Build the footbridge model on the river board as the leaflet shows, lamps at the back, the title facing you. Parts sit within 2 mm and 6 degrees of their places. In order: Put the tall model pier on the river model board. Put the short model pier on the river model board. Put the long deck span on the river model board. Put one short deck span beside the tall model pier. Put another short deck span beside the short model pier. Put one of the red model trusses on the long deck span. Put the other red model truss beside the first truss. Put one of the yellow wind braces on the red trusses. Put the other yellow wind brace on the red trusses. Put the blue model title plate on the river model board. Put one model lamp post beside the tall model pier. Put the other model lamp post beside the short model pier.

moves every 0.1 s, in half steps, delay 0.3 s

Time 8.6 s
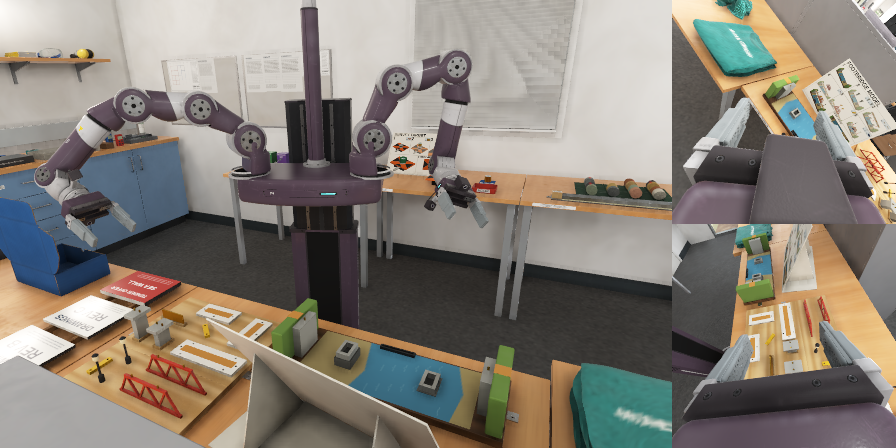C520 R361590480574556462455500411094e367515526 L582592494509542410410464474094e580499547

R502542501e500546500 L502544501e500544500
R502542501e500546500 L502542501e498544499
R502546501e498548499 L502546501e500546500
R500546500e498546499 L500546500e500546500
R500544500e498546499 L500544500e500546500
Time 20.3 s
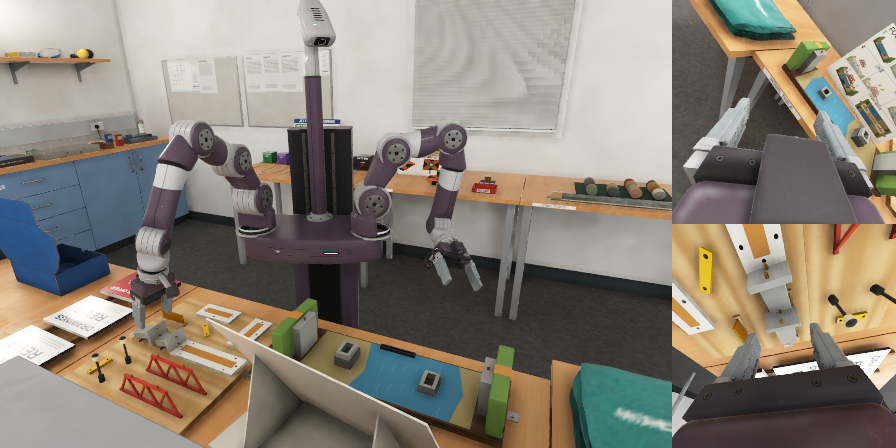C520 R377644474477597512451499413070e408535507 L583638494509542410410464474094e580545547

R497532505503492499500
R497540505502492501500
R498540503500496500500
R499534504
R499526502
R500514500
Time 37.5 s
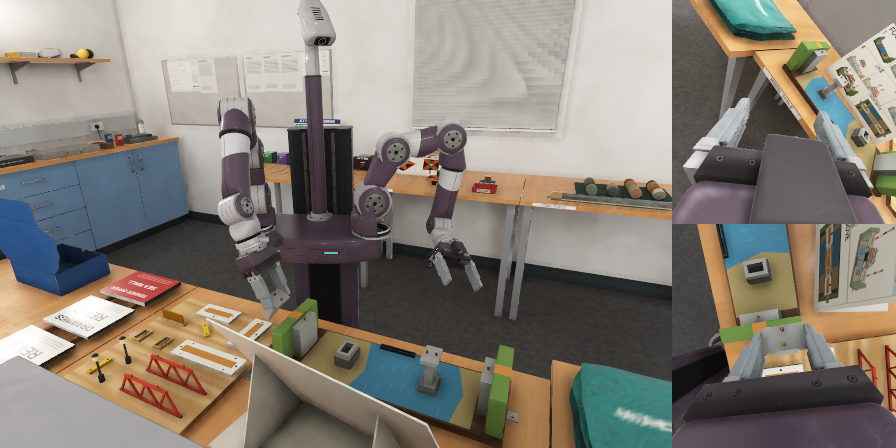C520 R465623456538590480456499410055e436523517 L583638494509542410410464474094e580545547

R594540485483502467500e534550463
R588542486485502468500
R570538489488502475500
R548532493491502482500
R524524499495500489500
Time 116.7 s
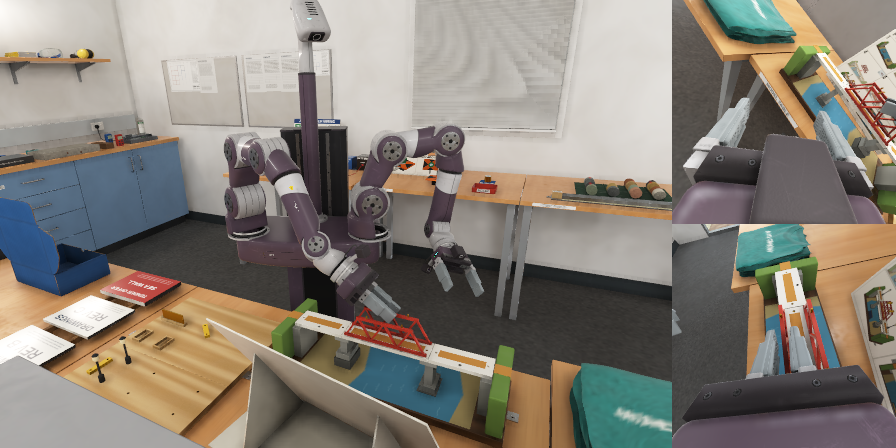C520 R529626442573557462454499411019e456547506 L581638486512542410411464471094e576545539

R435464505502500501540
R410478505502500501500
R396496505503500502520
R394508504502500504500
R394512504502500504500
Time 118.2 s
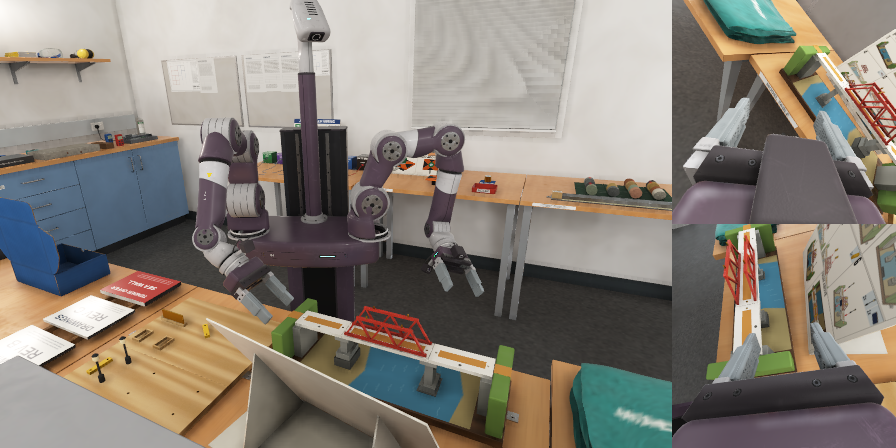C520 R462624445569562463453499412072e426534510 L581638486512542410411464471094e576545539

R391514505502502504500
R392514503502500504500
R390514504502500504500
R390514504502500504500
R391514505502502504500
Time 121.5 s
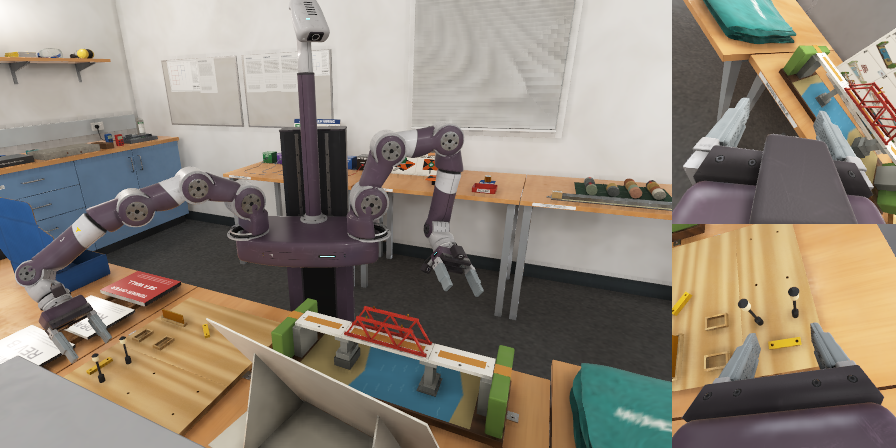C520 R349650450561571466452499412072e365578504 L581638486512542410411464471094e576545539

R516538498
R507534500499502502500
R502524501
R501512503
R502504501
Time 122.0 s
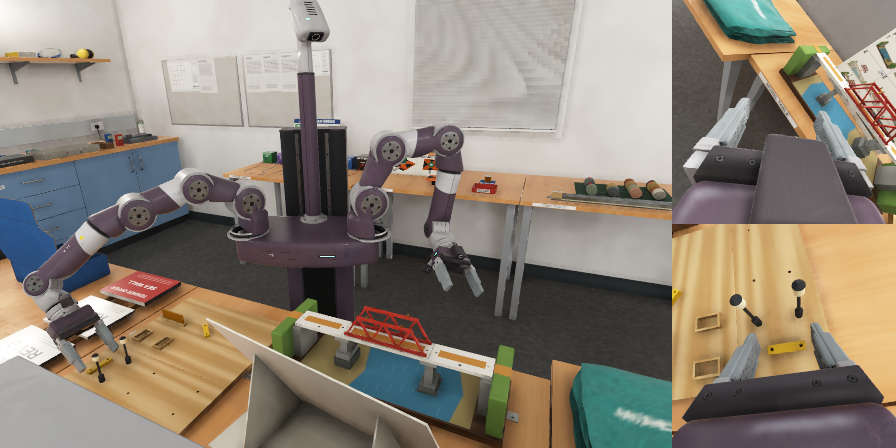C520 R353658449561571466452499412072e366580503 L581638486512542410411464471094e576545539

hold
R500498500500500500493
hold
hold
hold
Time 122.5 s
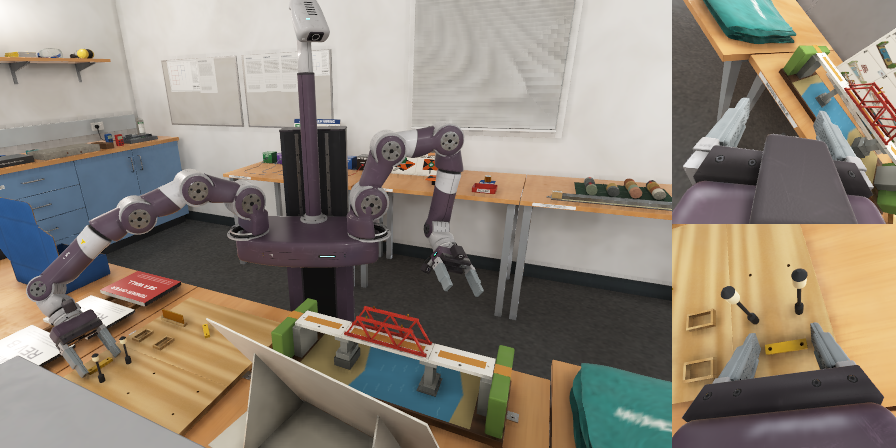C520 R353660449560571465451499413072e366582503 L581638486512542410411464471094e576545539

R502498501500500500481
hold
hold
hold
hold
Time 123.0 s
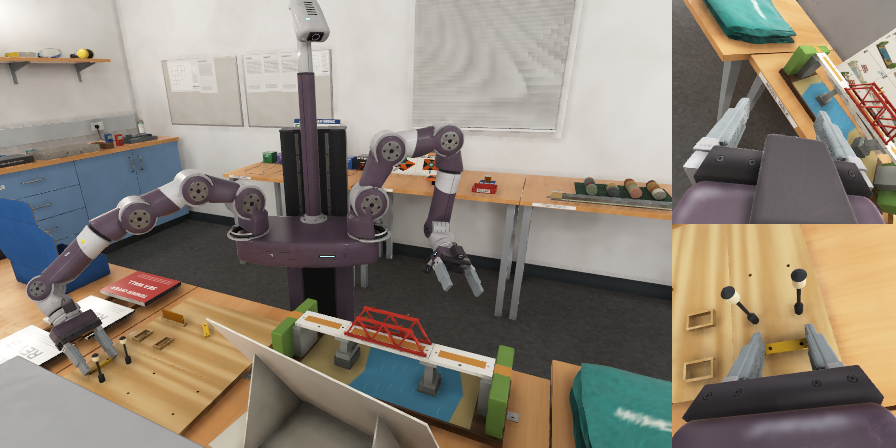C520 R353660449561571465451499413057e366582503 L581638486512542410411464471094e576545539

hold
R502480501
R503456502
R516430501
R532414499
R552410498
R572420497
R590446495501496498500
R605468493
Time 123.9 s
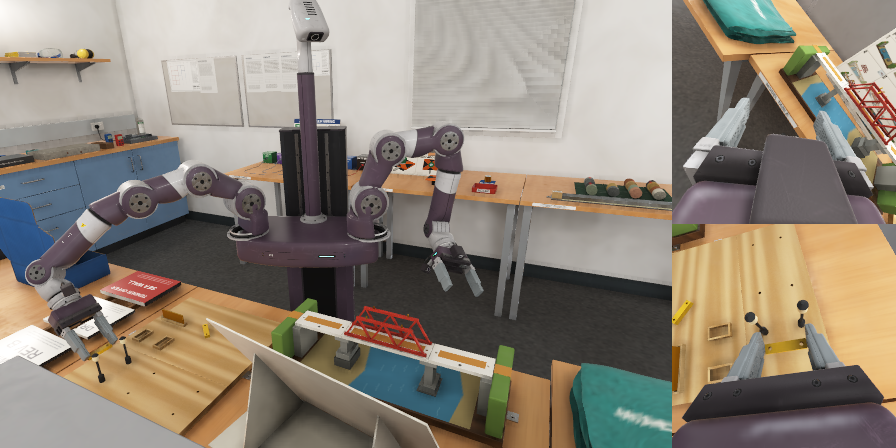C520 R356647449560572464451498413057e369569504 L581638486512542410411465471094e576545539

R611480492
R611484492
R611484492
R611484492
R613484493
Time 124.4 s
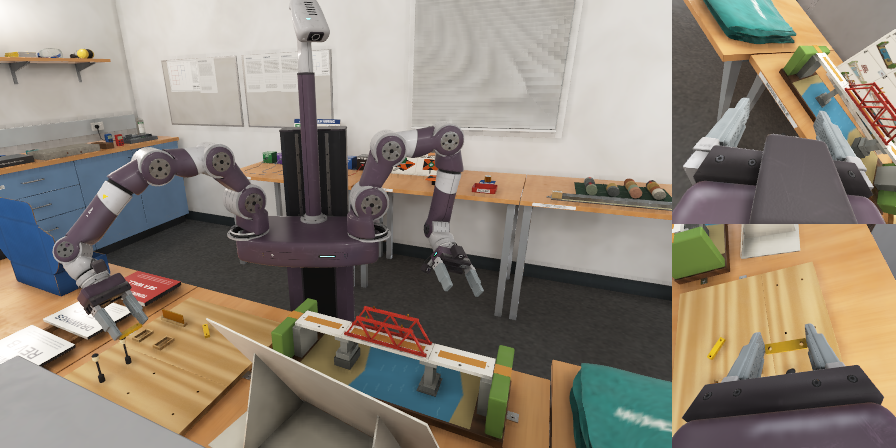C520 R380634447560572465452498412057e384550504 L581638486512542410411464471094e576545539

R610484494499498497500
R610484494
R610484494
R608484492
R608484492500498500500
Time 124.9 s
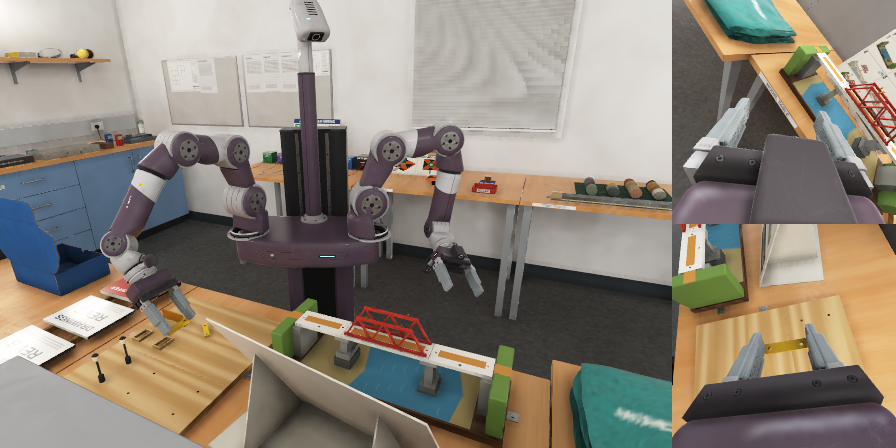C520 R410630444561572466452498412057e401540505 L581638486512542410411464471094e576545539

R608484492
R608484492
R609484491
R609484491
R608484492499498497500
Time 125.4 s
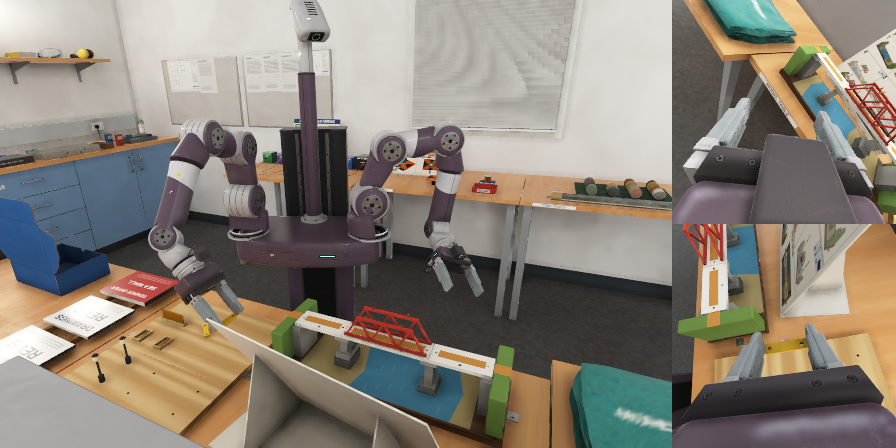C520 R439626442561572466453498412057e417534507 L581638486512542410411464471094e576545539

R608482492
R608482492
R609482491
R608482490
R608482490
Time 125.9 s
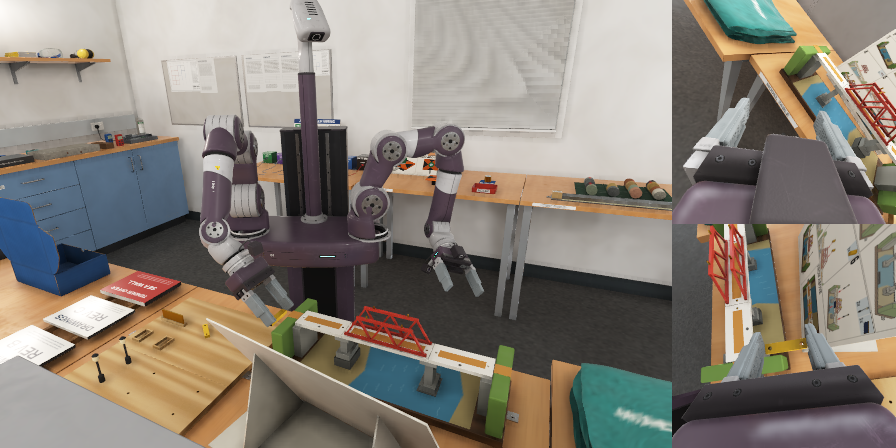C520 R469623440561572467454499411057e430532507 L581638486512542410411464471094e576545539

R608482492501498498500
R608482492
R609482491
R609484491
R609484491498500499500
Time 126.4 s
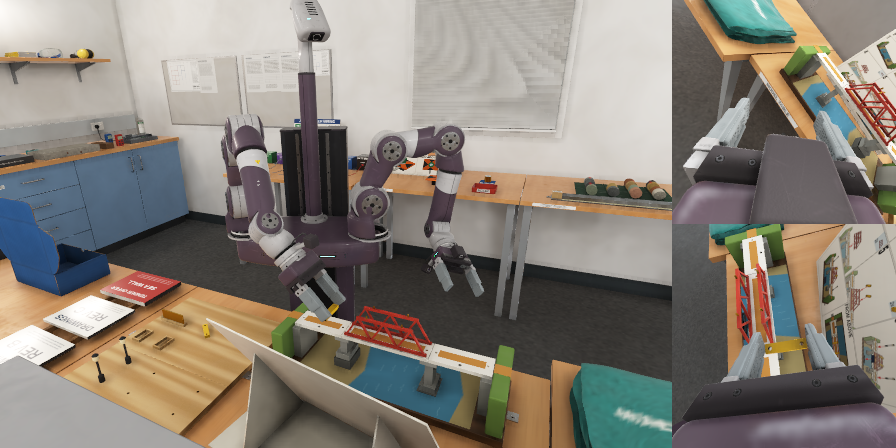C520 R496619437562572467454499411057e443532505 L581638486512542410411464471094e576545539

R605486490
R587494493
R563502496
R533506498
R510508499
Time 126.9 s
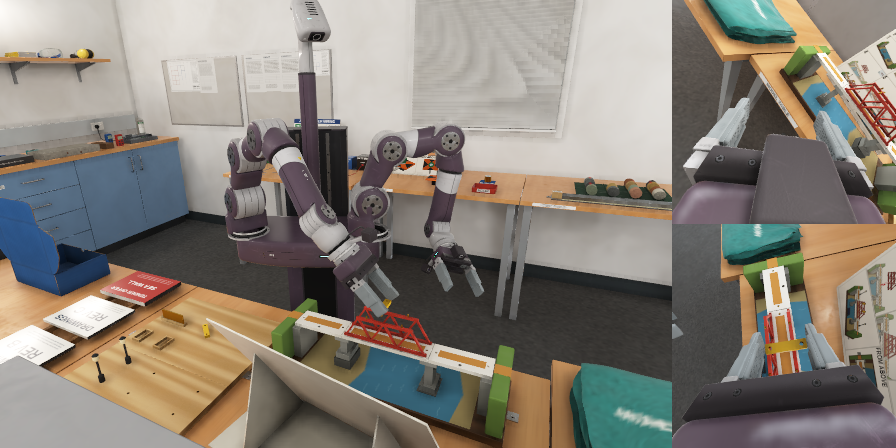C520 R528615434562572468455499411057e458535501 L581638486512542410411464471094e576545539

R500508500
R497506501
R499502502500498500500
hold
hold
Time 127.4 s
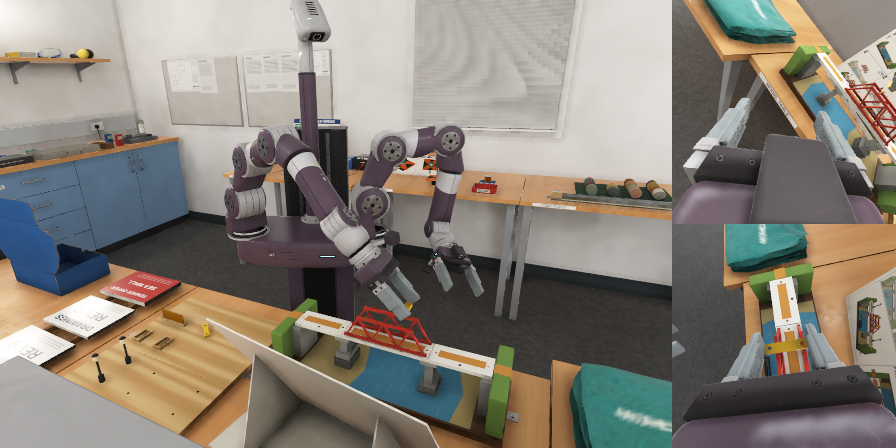C520 R537617434562571467454499411057e464539499 L581638486512542410411464471094e576545539

hold
hold
hold
R494498501
hold
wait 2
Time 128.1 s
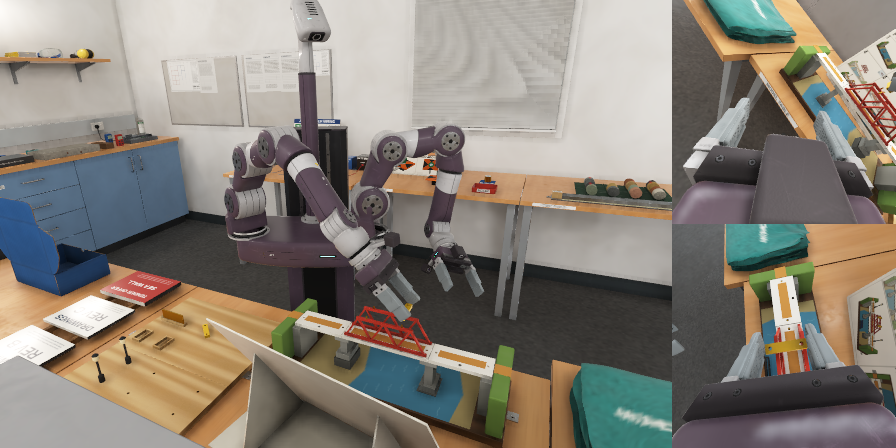C520 R537617434563571468455499411057e464539499 L581638486512542410411464471094e576545539

R499504497498502499500
R500508493
R501508496
R498506499
hold
hold
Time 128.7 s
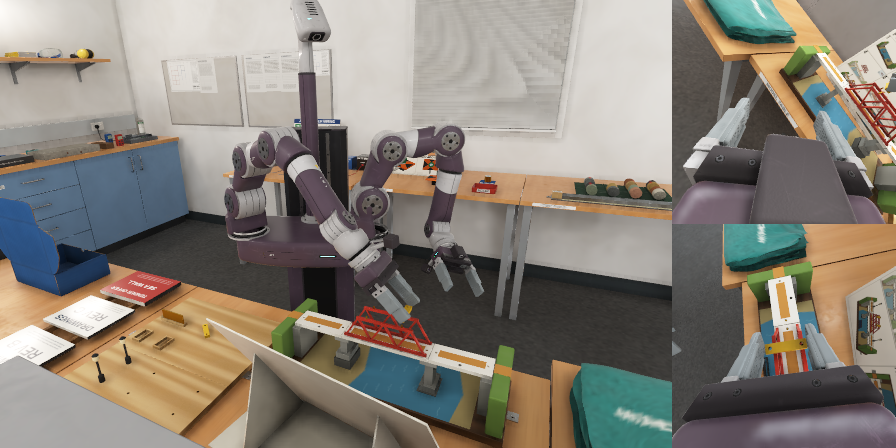C520 R536618433562571467454499411057e464540498 L581638486512542410411464471094e576545539

hold
R498500503
R498504503
R499506502501498498500
R499508502
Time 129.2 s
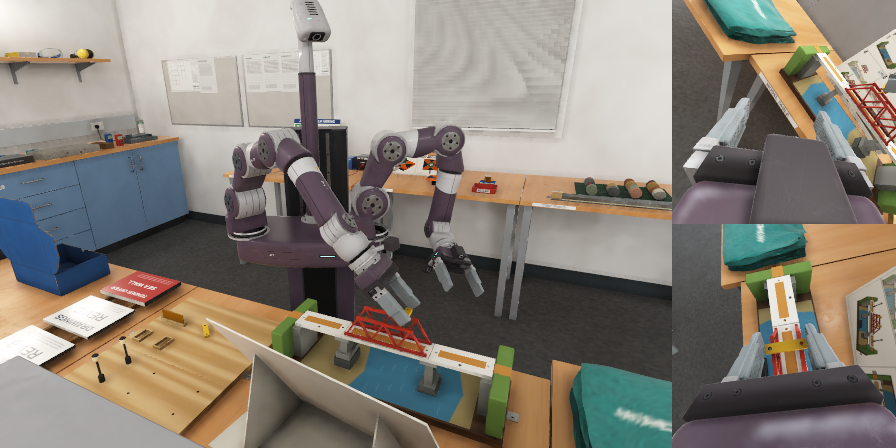C520 R536619433563571467454499411057e464541498 L581638486512542410411464471094e576545539

R497508501
R499508502
R499506502
hold
hold
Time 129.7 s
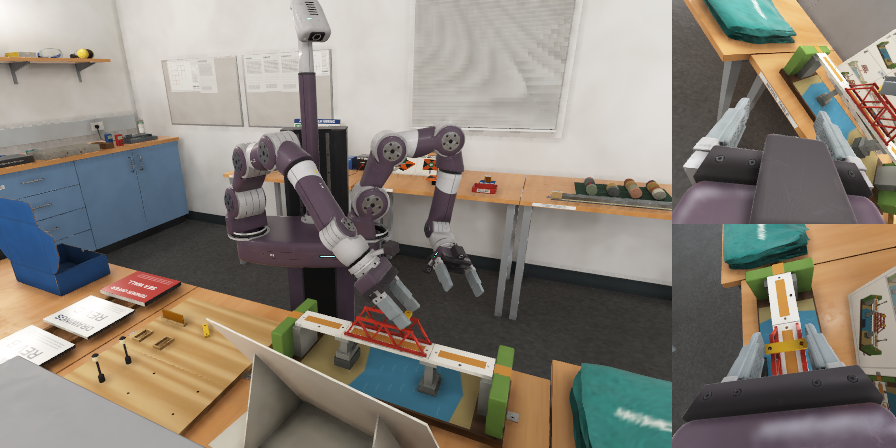C520 R536622433563571468455500411057e464542497 L581638486512542410411464471094e576545539

R498500503500500500514
hold
hold
hold
R497498501
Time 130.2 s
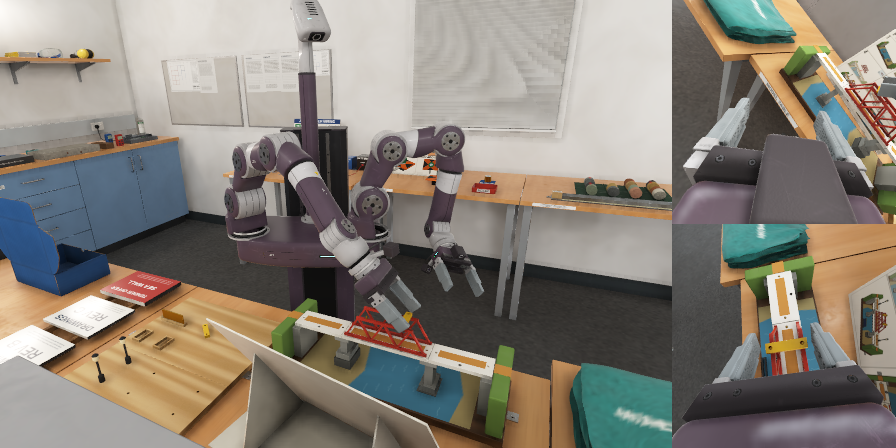C520 R536622433563571468455499411071e464543497 L581638486512542410411464471094e576545539

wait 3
R499484502
R499468502
R496462502
R497466501
R499480502
hold
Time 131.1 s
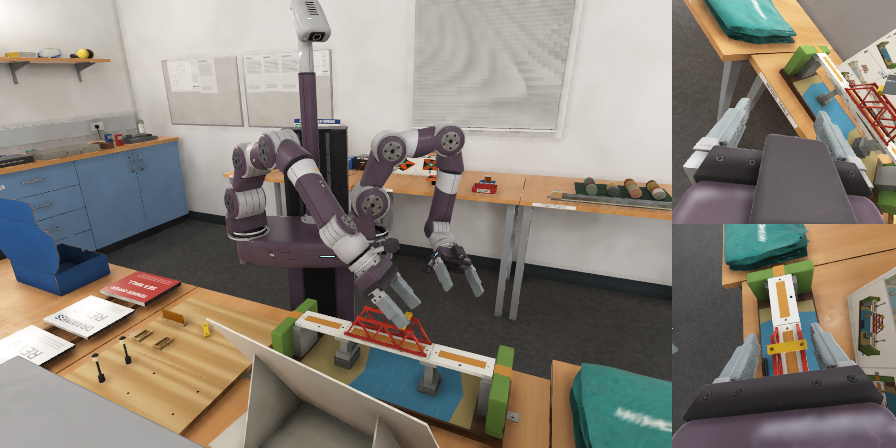C520 R537619433563570468455499411071e464541498 L581638486512542410411464471094e576545539

hold
R497498501
hold
B497505500
B491513500
B484522499
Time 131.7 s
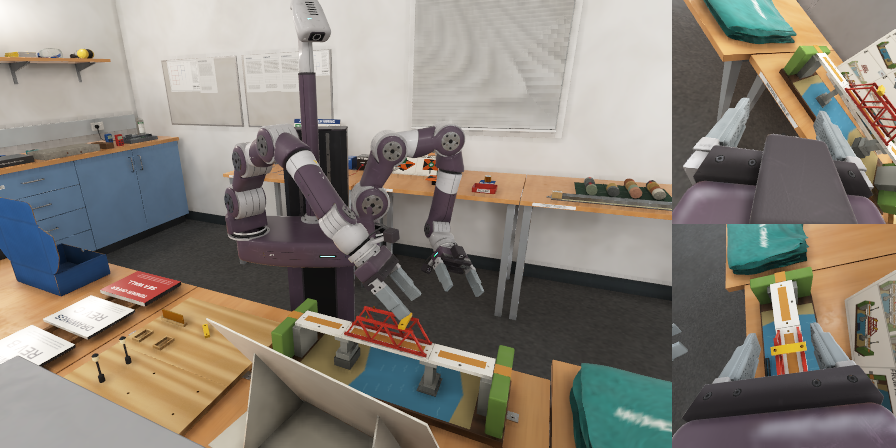C520 R536615433563570468455499411071e463538499 L581638486512542410411464471094e576545539

B478531499
B472539499
B468545499
B465550499
B463553498
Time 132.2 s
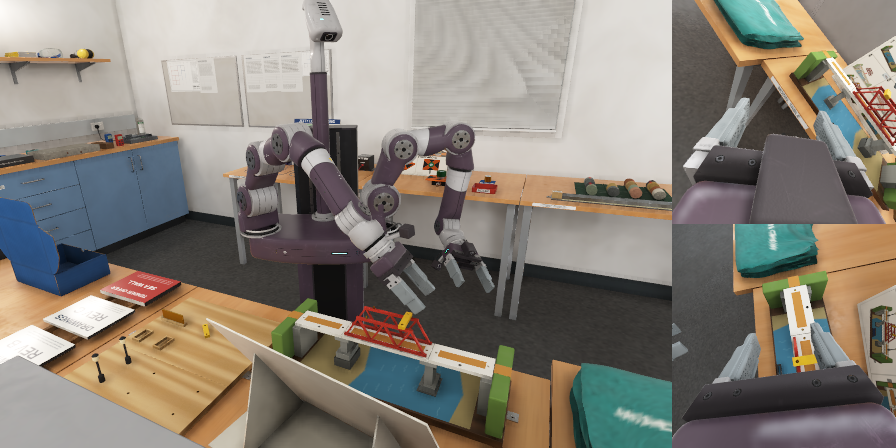C520 R547615439563570468455499411071e472538504 L593638492512542410411465471094e585545544

B461555498
B462554499
B463552499
B466549499
B470544499
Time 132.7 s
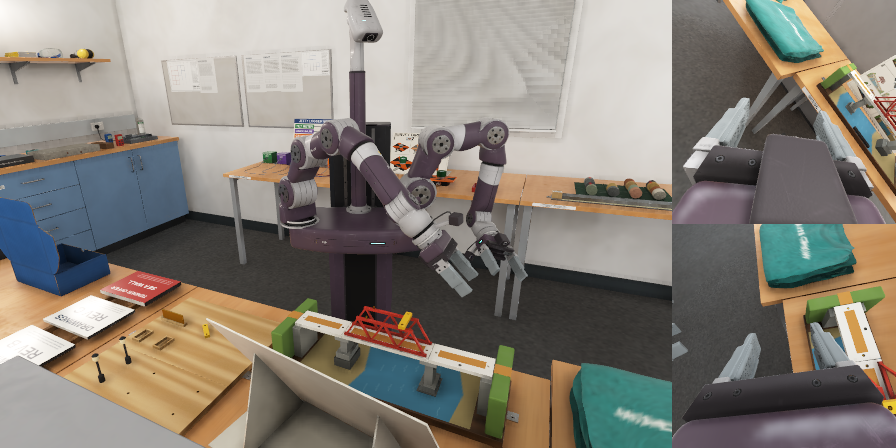C520 R577615455563571467455499411071e501538520 L623639508512542410411464472094e614545560

B474537499
B479529499
B485520499
B492511500
hold
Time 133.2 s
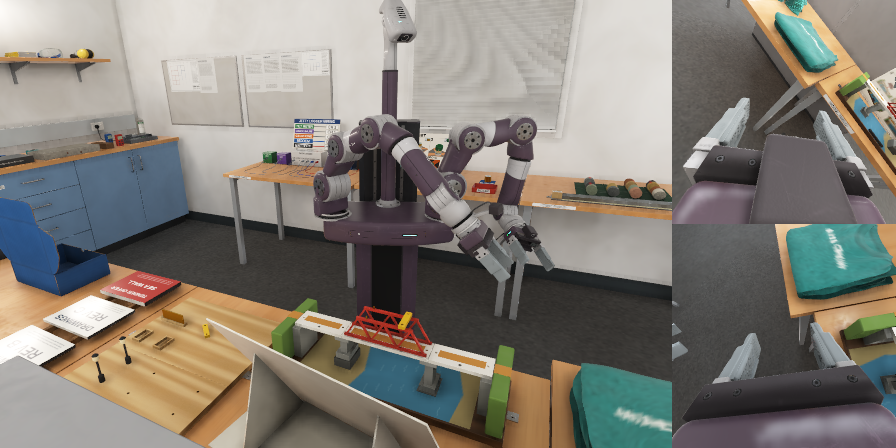C520 R602615469563571467454499411071e527538535 L648639522511542410411464473094e640545574

hold
hold
hold
hold
hold
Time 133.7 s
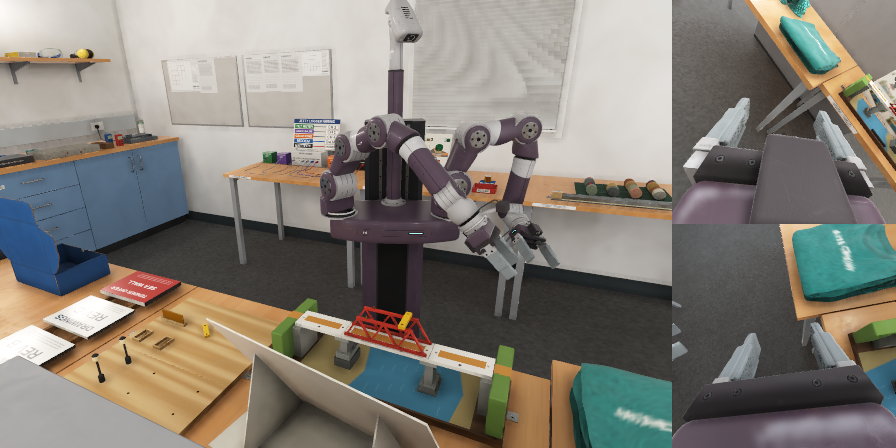C520 R606615471563570467454499411071e533538538 L651638524511542410411464472094e646545577

hold
hold
R479502498500506500500
R457504496502514501500
R428506493502524504500
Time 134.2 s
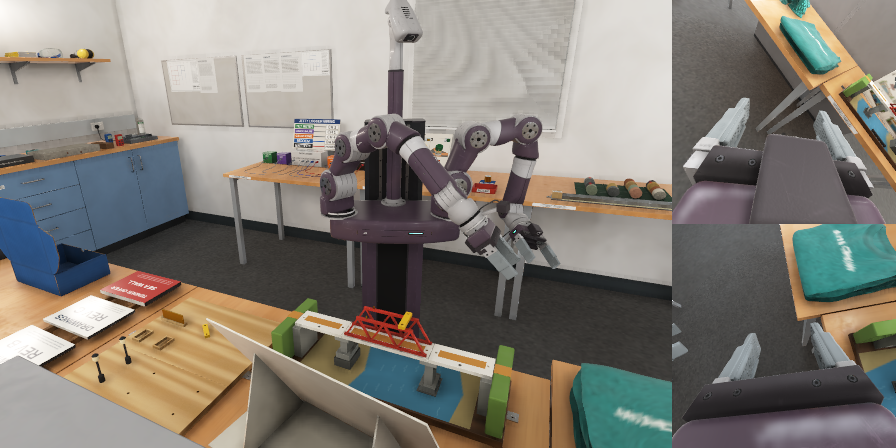C520 R606615471563570467454499411071e534538538 L652638524511542410411464472094e647545577

R406510490502530504500
R392514489502534504500
R388516488504536505500
R385516489504538505500
R384516490504538505500
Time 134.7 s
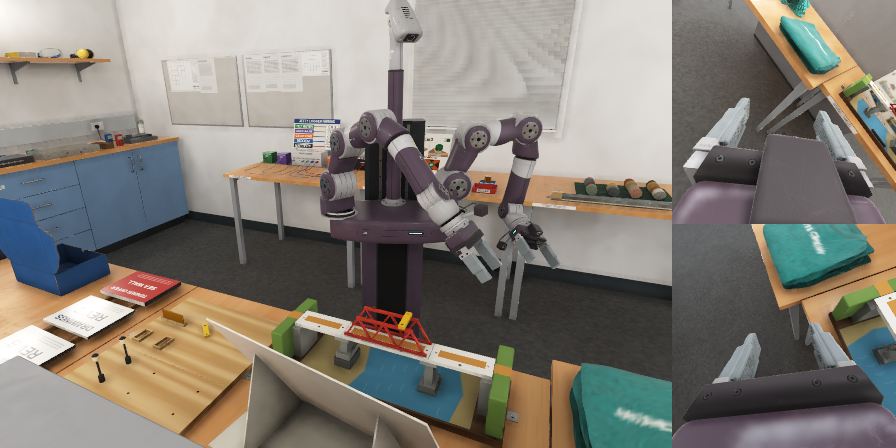C520 R589617469554572457438500421071e528535541 L652638524511542410411464473094e647545577

R383516492503538502500
R385518493503538502500
R383516495502538504500
R382516496502538504500
R384516498502538501500
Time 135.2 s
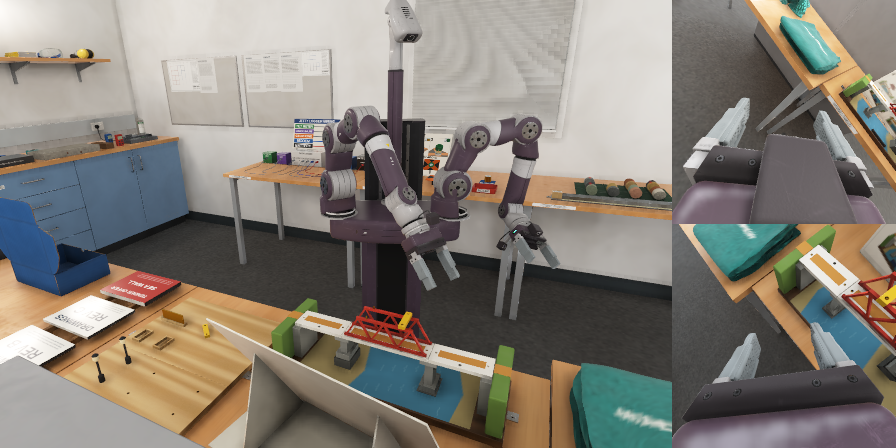C520 R559621466536575444415501447071e517533546 L652638524511542410411464473094e647545577

R384514498502540501500
R383514499502540501500
R384514502499538502500
R384514505497538501500
R383514506497540501500
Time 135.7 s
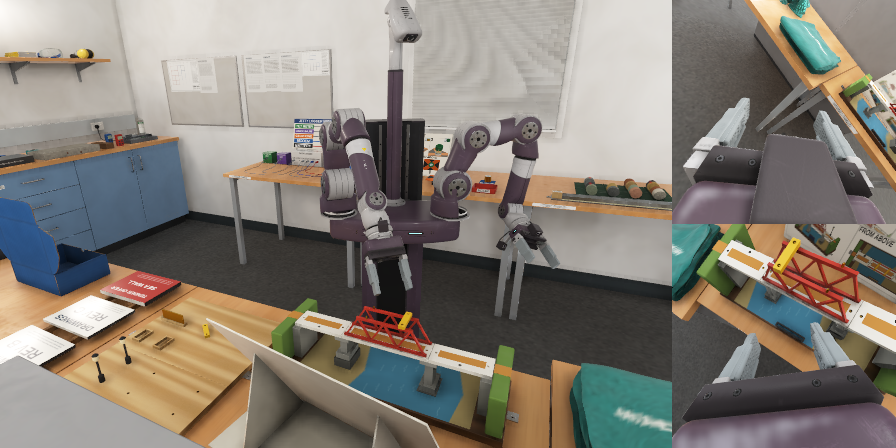C520 R528625465514576436402501479071e508534552 L652638524511542410411464473094e647545577

R384514509496540502500
R384514509496538502500
R384512512496538502500
R383512514496538502500
R385512515495540504500
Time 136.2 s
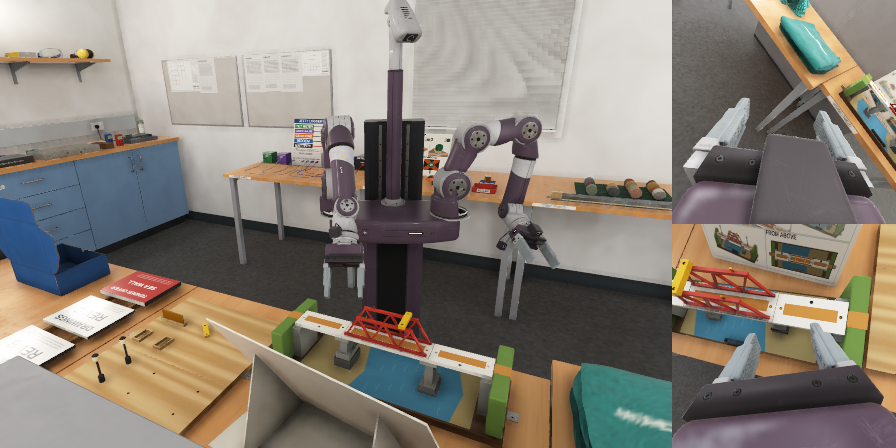C520 R497629467491574434401501514071e501540557 L652638524511542410411464473094e647545577

R385514518492540504500e478512490
R386516520492538504500e478510483
R387518521492538504500e477512477
R389524523493538507500e473516472
R391528524492538509500
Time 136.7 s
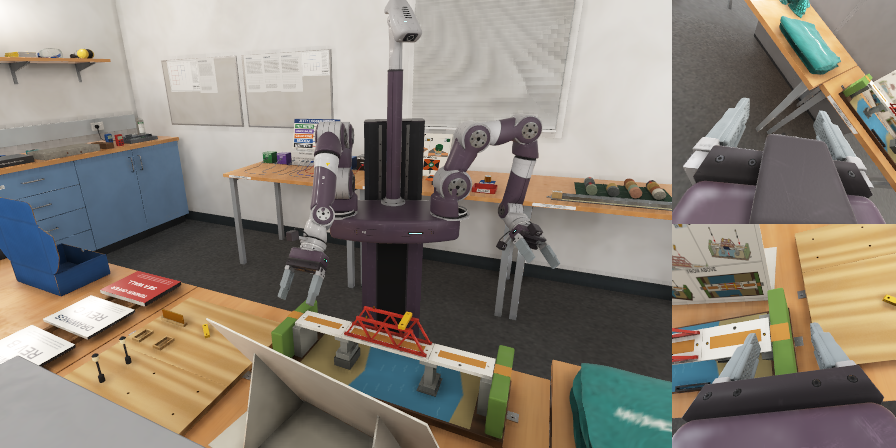C520 R467633471468571437412501547071e495544557 L652638524511542410411464473094e647545577

R390530525492538509500
R390530528492536509500
R393530527493536510500
R393530527493536510500
R397530528493536510500
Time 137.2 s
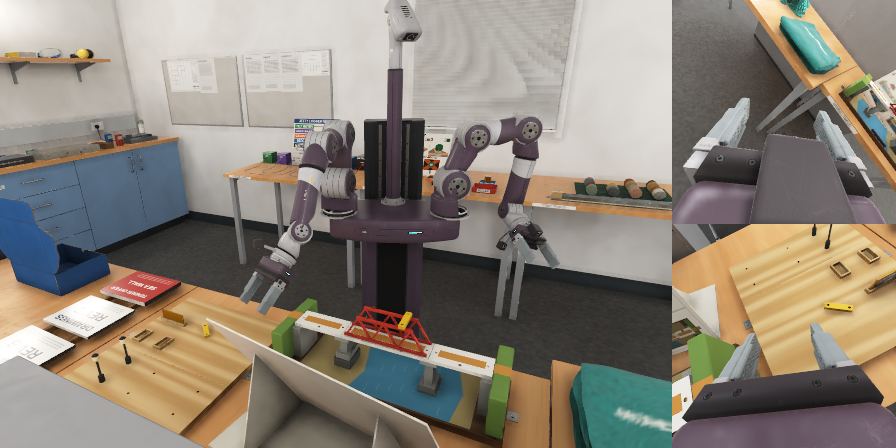C520 R437640477444564448432501574071e487550551 L652638524511542410411464473094e647545577

R407528527495532511500
R437528518497522508500
R467524510498512503500
R485514504
R494504501499502502500
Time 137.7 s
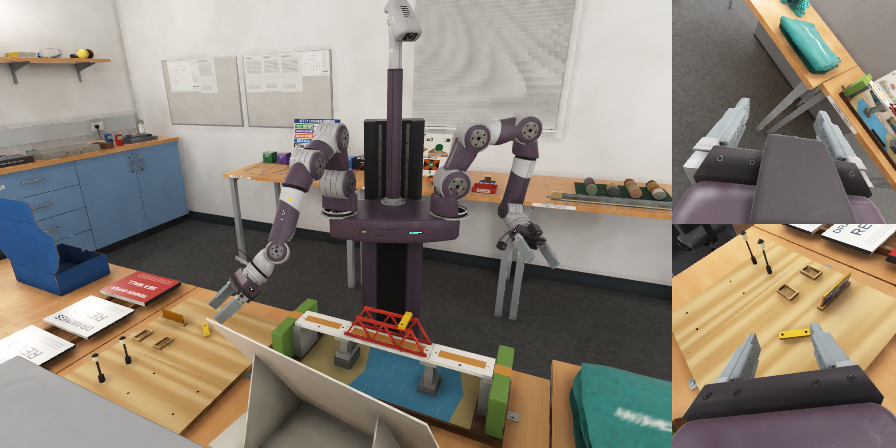C520 R411648484426557464457501590071e477562545 L652638524511542410411464473094e647545577

hold
R500498500
hold
hold
hold
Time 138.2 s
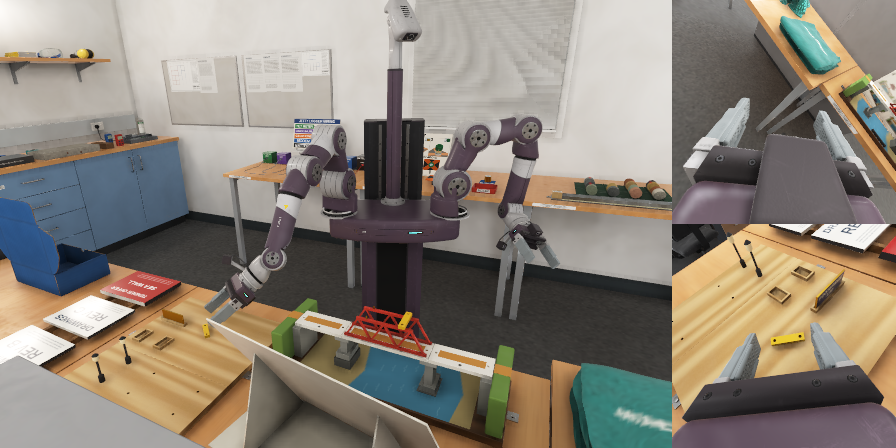C520 R408651485424556467461501592071e475566543 L652638524511542410411464472094e647545577

R502500501
hold
R500498500
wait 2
R486502496
R474506492501500503500
R471520490
